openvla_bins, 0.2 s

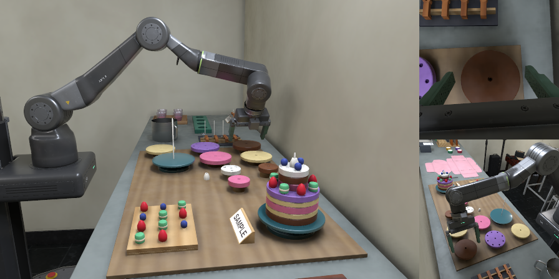R 136 -11 1185, -9 69 72, 98 -4 17, 110. Base. Camera 357, 0 -97 -25

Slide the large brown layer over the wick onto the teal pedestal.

128 141 131 128 128 128 255 128 128 128
